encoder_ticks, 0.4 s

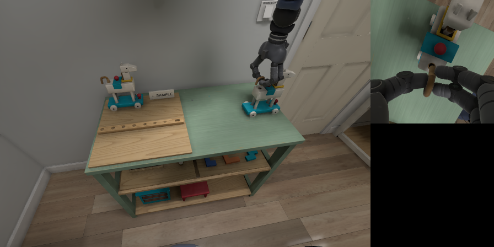R joints 130 43 -131 103 -74 22 -64, 765 -364 185, 2 -4 -100, -89 -46 0, 5, tips 0 -16 158, 15 13 160, -15 11 159. Torso joints 533. Camera 136 -8 589, 68 -1 -73, -2 -100 0
3531,2540,557,3225,1208,2300,1317,5,0,-16,158,15,13,160,-15,11,159,533

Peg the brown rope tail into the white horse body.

3515,2545,559,3239,1221,2268,1348,4,0,-16,158,15,12,160,-15,11,159,533
